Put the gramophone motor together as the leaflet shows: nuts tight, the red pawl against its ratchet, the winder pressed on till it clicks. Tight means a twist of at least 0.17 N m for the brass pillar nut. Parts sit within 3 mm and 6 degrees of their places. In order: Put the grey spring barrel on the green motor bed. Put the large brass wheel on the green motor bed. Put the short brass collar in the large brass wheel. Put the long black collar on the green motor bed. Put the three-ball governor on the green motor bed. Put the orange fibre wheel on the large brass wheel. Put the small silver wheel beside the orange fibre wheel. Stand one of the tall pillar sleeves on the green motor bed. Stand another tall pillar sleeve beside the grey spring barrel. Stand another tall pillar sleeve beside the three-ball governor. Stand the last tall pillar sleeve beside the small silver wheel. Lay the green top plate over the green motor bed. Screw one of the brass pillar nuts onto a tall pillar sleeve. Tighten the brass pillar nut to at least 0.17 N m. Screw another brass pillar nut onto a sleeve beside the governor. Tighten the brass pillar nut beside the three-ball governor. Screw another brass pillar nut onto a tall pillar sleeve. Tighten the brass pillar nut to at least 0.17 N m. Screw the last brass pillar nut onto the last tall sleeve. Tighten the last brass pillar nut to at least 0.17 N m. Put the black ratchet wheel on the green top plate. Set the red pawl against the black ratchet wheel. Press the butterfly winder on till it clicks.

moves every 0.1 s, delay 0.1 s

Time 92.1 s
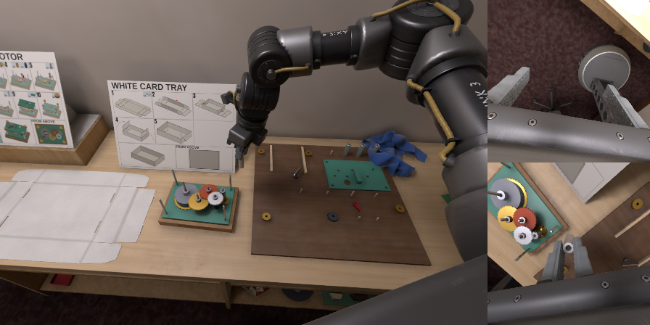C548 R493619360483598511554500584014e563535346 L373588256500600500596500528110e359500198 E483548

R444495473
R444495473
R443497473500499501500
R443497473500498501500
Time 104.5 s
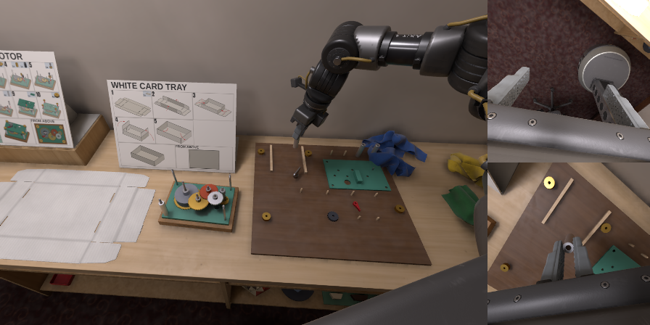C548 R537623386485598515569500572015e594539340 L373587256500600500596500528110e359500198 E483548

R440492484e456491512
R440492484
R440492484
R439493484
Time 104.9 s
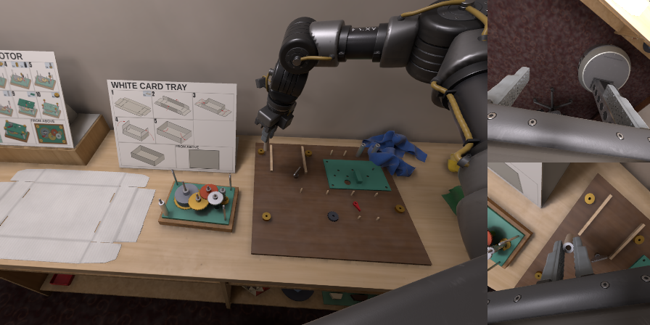C548 R512620380485598515569500572015e576536345 L373587256500600500596500528110e359500198 E483548

R440494484500501500500
R439494484
R439494484
R439495484
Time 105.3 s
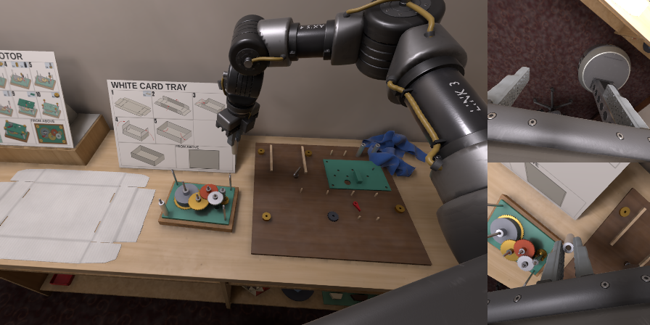C548 R487617374486598514570500571015e554535346 L373587256500600500596500528110e359500198 E483548

R439496484
R439498484
R440500484
R443502485
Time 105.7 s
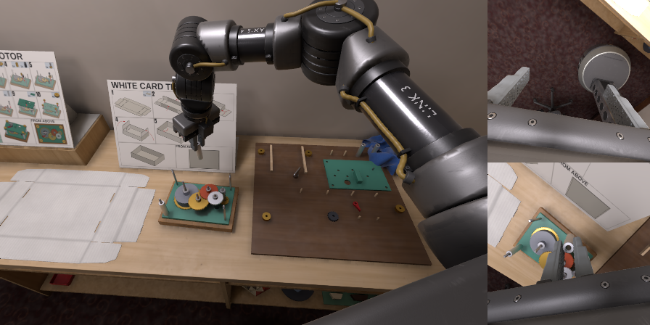C548 R462616367486598514570500571015e529536341 L373587256500600500596500528110e359500198 E483548

R453505487
R466507491
R482509495
R493509498
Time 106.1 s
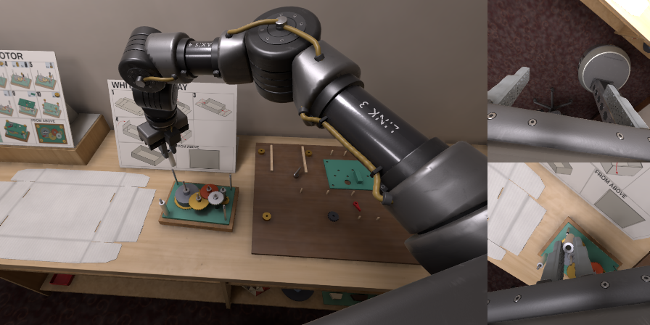C548 R447619363486598515570500571015e514539334 L373588256500600500596500528110e359500198 E483548

R500507500
hold
hold
hold
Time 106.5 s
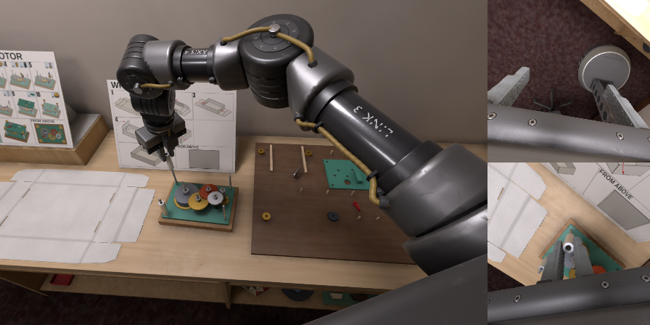C548 R447621363485598515570500571015e514540334 L373587256500600500596500528110e359500198 E483548

hold
R500500500499500500500
R500501501
R501503500
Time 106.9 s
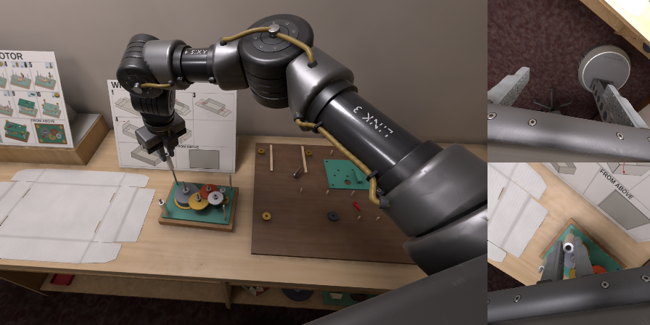C548 R447621363485598514570500571015e513540334 L373587256500600500596500528110e359500198 E483548

R501504500
R500504500
R500503500
R500502500
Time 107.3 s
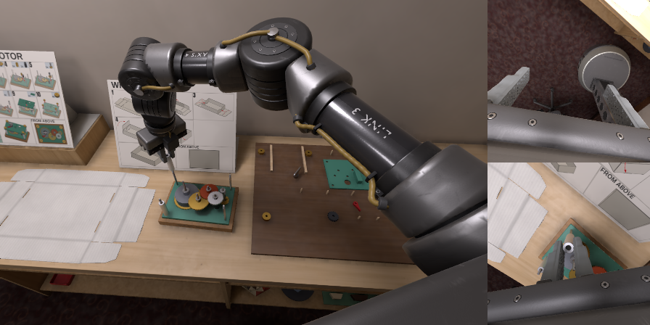C548 R447623363485598514570500571015e513541334 L373587256500600500596500528110e359500198 E483548

R500503500
R500504500
R500505500
hold
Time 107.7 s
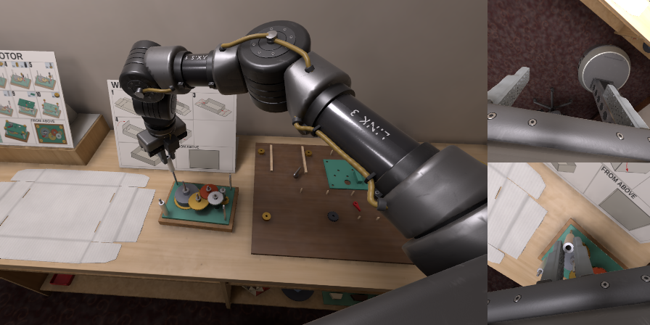C548 R447624364485598514570500571015e513542334 L373587256500600500596500528110e359500198 E483548

hold
hold
R501510499
R501521499
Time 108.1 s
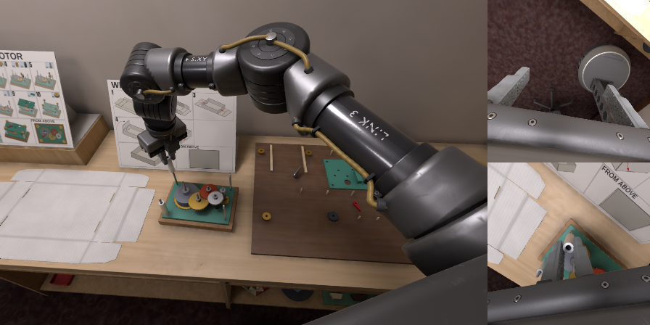C548 R447626363485598514570500571015e513543334 L373587256500600500596500528110e359500198 E483548

R500527500
R500526500
R500526500
R501525500
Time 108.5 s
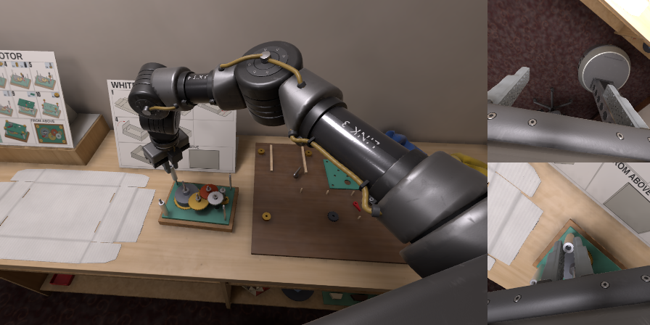C548 R447637363485598514570501571015e512551334 L373587256500600500596500528110e359500198 E483548

R501518500
R500510500
R500504500
hold
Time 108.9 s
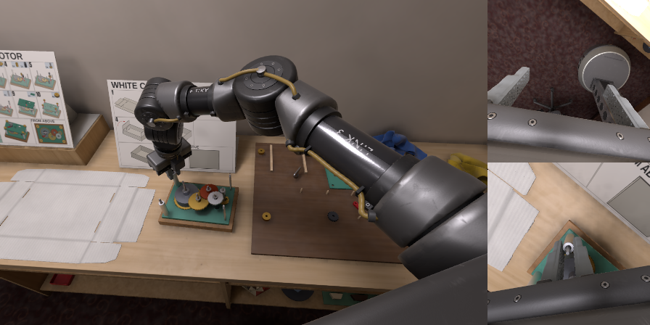C548 R447642363485598514570500571015e512554334 L373587256500600500596500528110e359500198 E483548

hold
hold
R500501500500500500514
hold
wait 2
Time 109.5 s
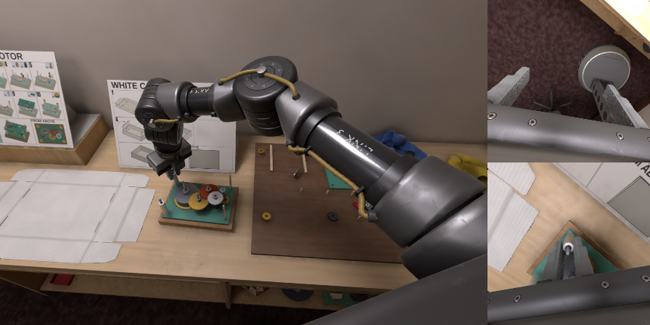C548 R447642363485598514570500571022e512554334 L373587256500600500596500528110e359500198 E483548

hold
hold
R501497499
R500490499
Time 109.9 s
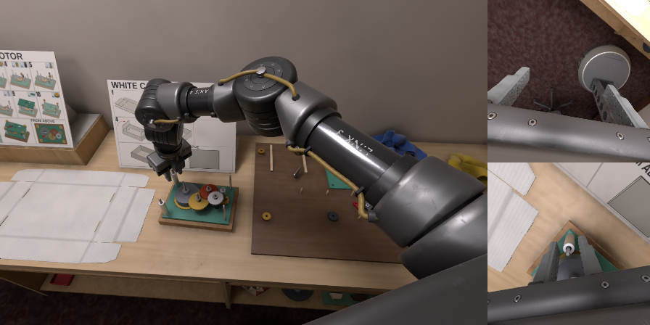C548 R447642363485598514570500571029e512554334 L373587256500600500596500528110e359500198 E483548

R500481500
R501472501e501478500
R505468501 Le500499500
R525471506499498499500e524476512
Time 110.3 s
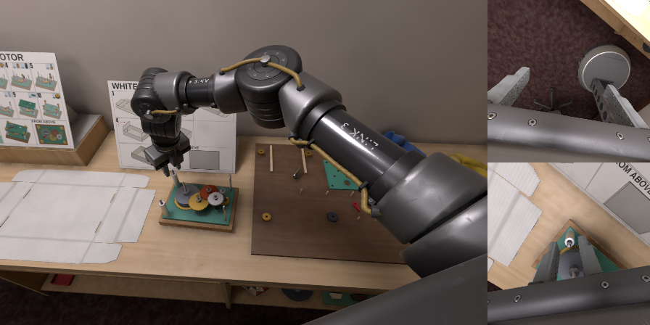C548 R447633364485598514570500571029e513548335 L373589256500600500596500528110e358500199 E483548

R548479511498496498500e546479521
R561484516498494498500
R565491515498494498500
R565495514498494498500
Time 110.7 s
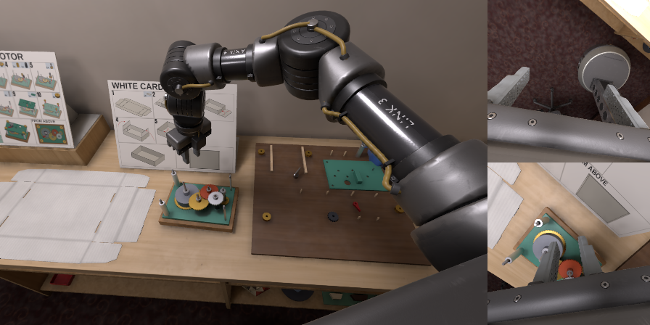C548 R469626368487598511565500576029e534540343 L372588256500600500596500528110e359500198 E483548

R564496514498494498500
R564499514498494498500
R563500515498494498500
R564501515498494498500
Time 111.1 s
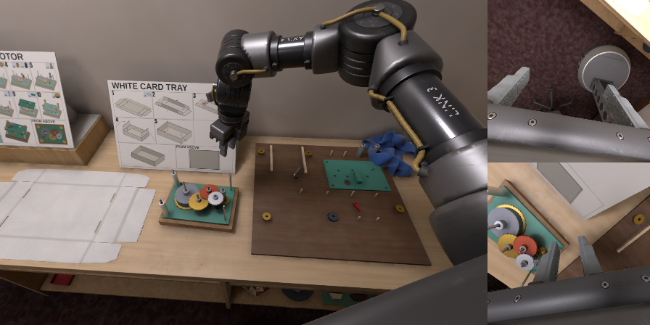C548 R495625374488599508558500581029e558538347 L373588256500600500596500528110e359500198 E483548

R564501515499494498500
R564502514499494498500
R563503514499494497500e542495494
R564504515498494497500
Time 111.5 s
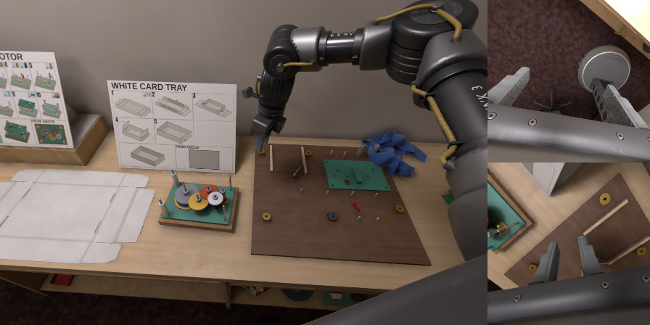C548 R522626380491599506551500586029e577537345 L373588256500600500596500528110e359500198 E483548

R563503515499494498500
R564505515499494498500
R563505515499494498500
R563506515499494497500
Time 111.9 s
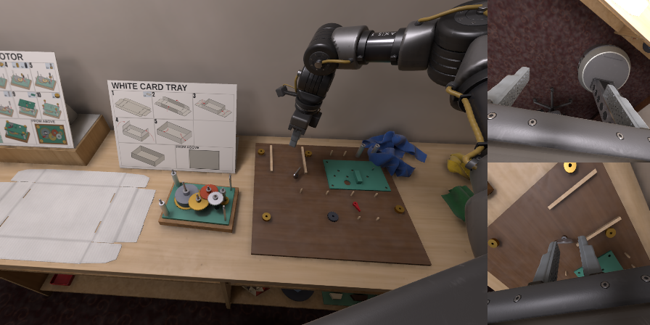C548 R547627386493600503543500590029e592537341 L373588256500600500596500528110e359500198 E483548

R563506515499494497500
R563507515499494497500
R563508515500494498500
R563509515500494498500
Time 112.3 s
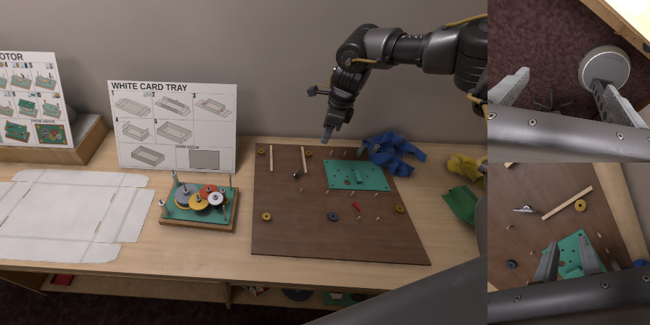C548 R573630392496600501535500594029e600539338 L373588256500600500596500528110e359500198 E483548

R564510515500494497500e508514498
R562512515499494497500e501520502
R559515513499495497500
R547515511500496498500
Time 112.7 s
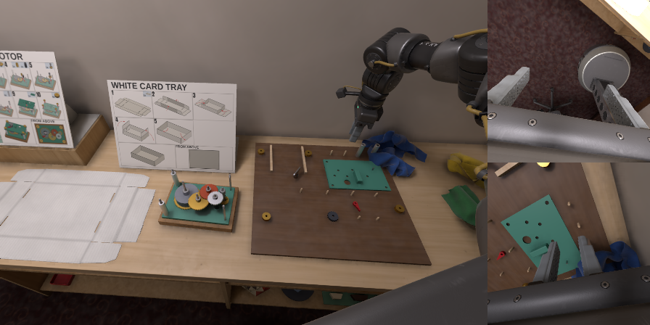C548 R599635397499600500527501596029e601545338 L373588256500600500596500528110e359500198 E483548

R535515509500497498500
R519513506
R507512502500499499500
R501507500
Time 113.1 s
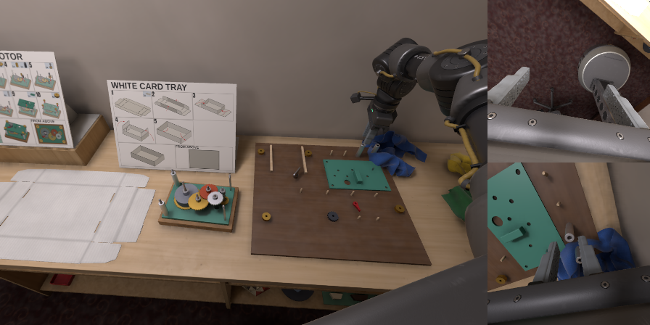C548 R608641400500600499524501597029e597552340 L373588256500600500596500528110e359499198 E483548

hold
R500500500501500500500
hold
hold
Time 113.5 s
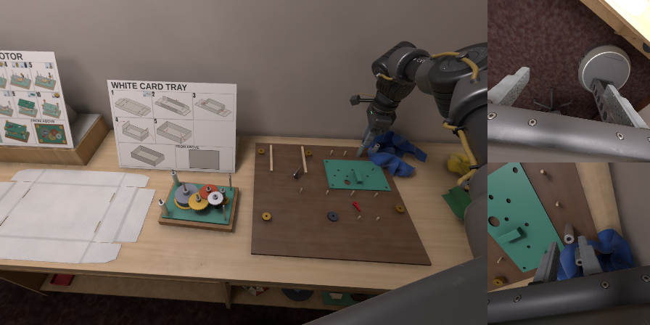C548 R609641400500600500524500597029e598552340 L373588256500600500596500528110e359500198 E483548

R500500500
R500505500
R499513500
R499518500
R500518500
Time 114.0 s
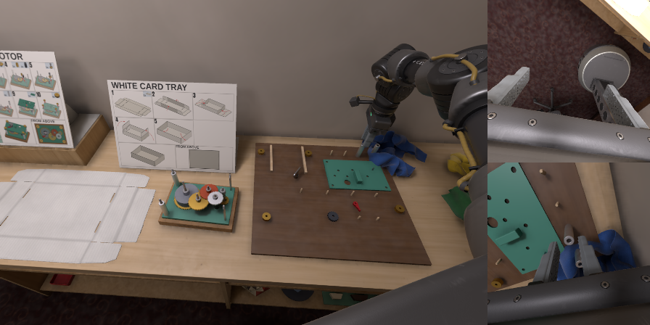C548 R608645400500600500524500597029e597555341 L373588256500600500596500528110e359500198 E483548

R500512500
R500505500
R500501500
hold
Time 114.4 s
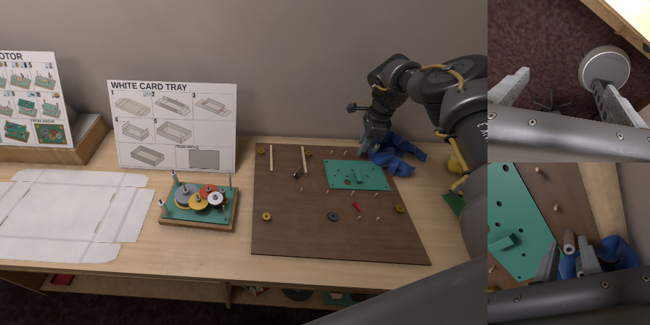C548 R608649400500600500524500597029e596557341 L373588256500600500596500528110e359499198 E483548

hold
R500500500500500500471
hold
hold
hold
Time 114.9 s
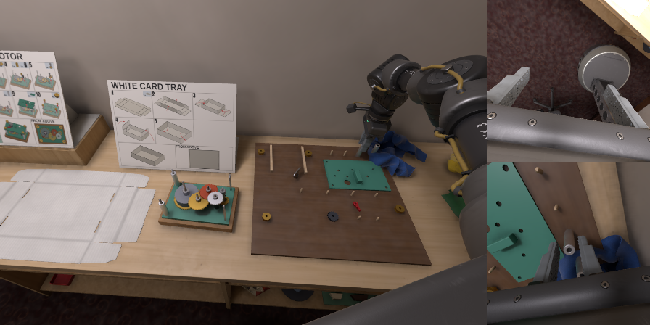C548 R608649400500600500524500597016e596557341 L373588256500600500596500528110e359499198 E483548

hold
hold
R500499500
R500492500
R500484500
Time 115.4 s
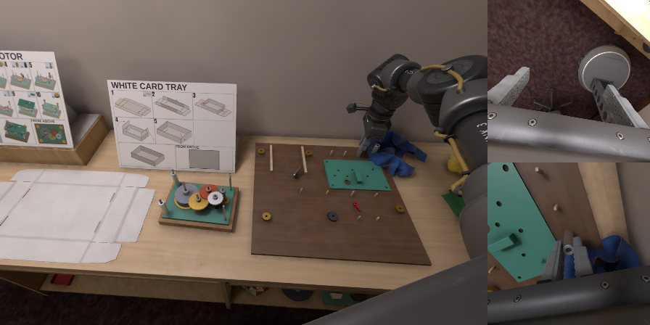C548 R608648400500600500524500597015e596556341 L373588256500600500596500528110e359499198 E483548

R500478500
R498475499
R489475495
R478475491
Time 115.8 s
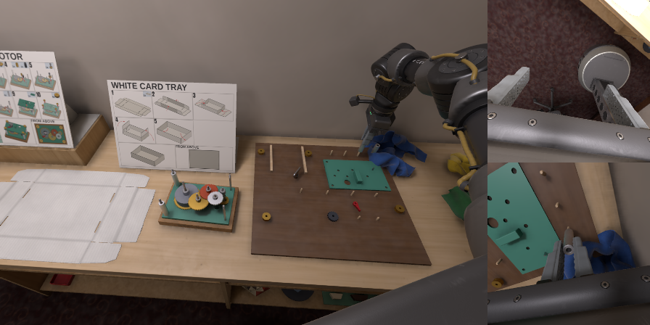C548 R608640399500600500524499597015e599549339 L373588256500600500596500528110e359500198 E483548

R462477486499500500500
R451479482
R445481480
R443483479
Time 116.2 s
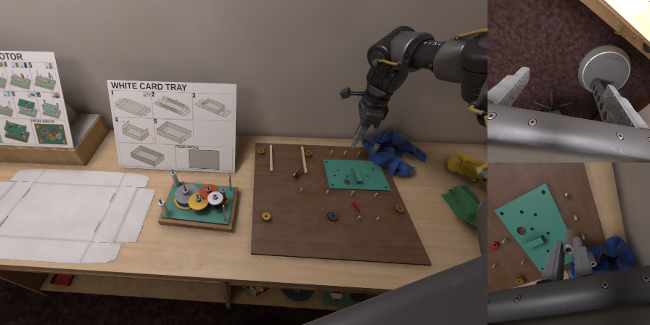C548 R592631394501600500524500597015e603540337 L373588256500600500596500528110e359499198 E483548

R442486478
R442487478
R442488479e482488506
R441489479e476483507
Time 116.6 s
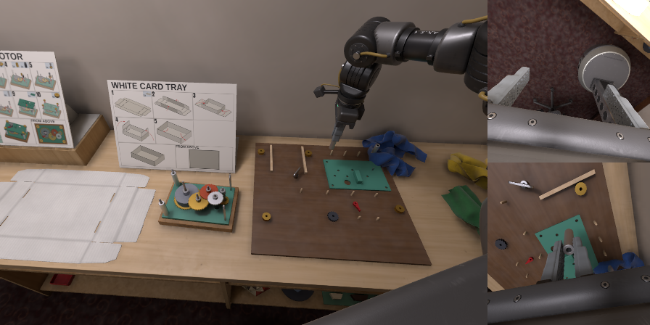C548 R568625385501600500524500597015e599536338 L373588256500600500596500528110e359499198 E483548

R441490478499501501500e473486508
R442490478
R442491479e465487508
R442492478e460484507
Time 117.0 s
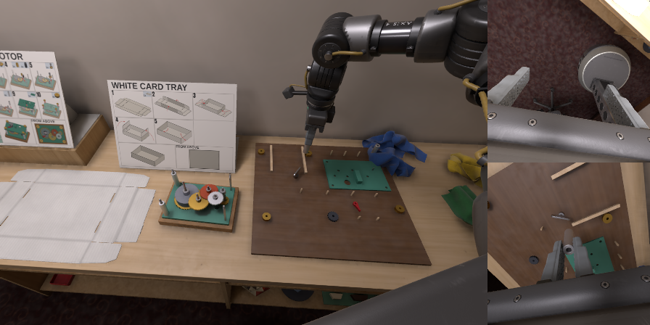C548 R544621377500600500525500597015e587531341 L373588256500600500596500528110e359500198 E483548

R442492478500500500500
R441493478
R442495479
R443497478
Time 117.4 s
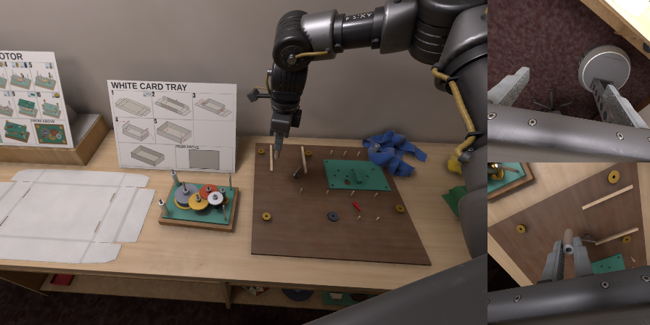C548 R520617368500600500525500597015e570527344 L373588256500600500596500528110e359499198 E483548

R443499479
R446501480
R456504484
R467508487
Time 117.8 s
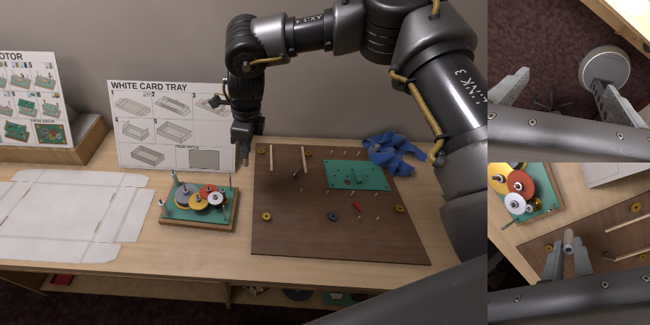C548 R498617360501600500525500597015e551529344 L373588256500600500596500528110e359499198 E483548

R482510493
R494510498
hold
R501503500
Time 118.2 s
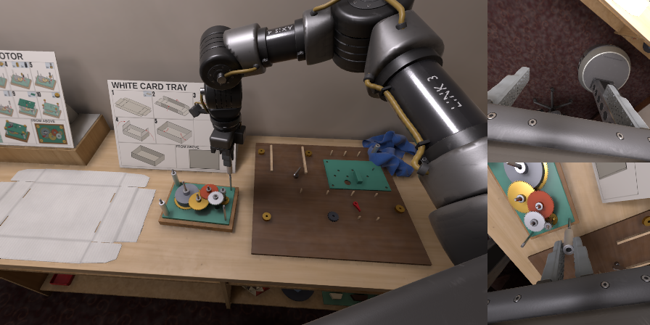C548 R491621358500600500525500597015e547531344 L373588256500600500596500528110e359500198 E483548

R501500500500501500500
hold
hold
hold
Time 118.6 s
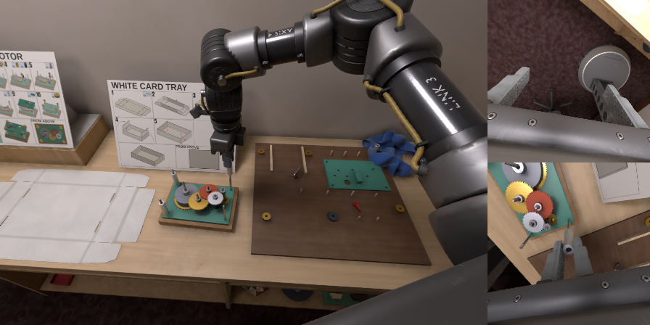C548 R491621358500600500526500597015e547532344 L373588256500600500596500528110e359500198 E483548

R500501500
R500502500
R500504500
R500504500
R500504500
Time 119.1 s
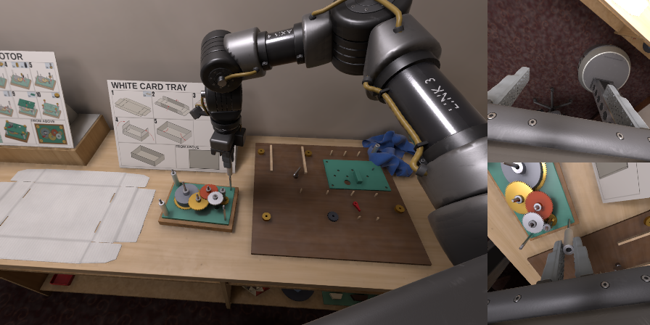C548 R491623358500600499526500597015e546532345 L373588256500600500596500528110e359500198 E483548

R501503500
R501503500
R500503500
R500504500
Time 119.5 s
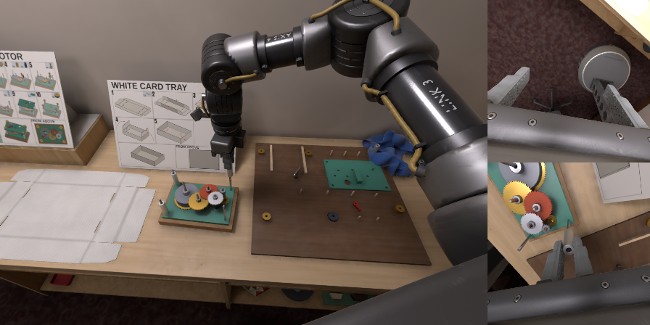C548 R491624358500600499526500597015e546533345 L373588256500600500596500528110e359500198 E483548

R500504499
hold
hold
hold
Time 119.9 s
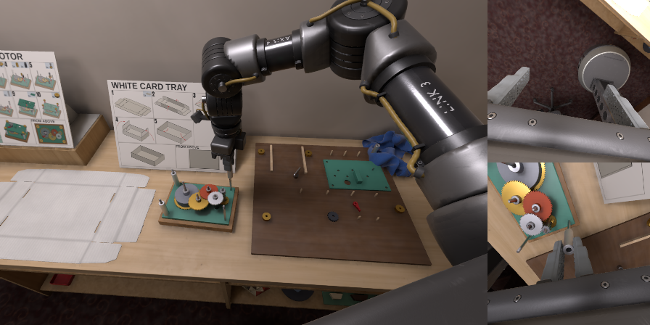C548 R491625357500600500526500597015e546534345 L373588256500600500596500528110e359500198 E483548

R500510500
R500521500
R500527500
R500527500
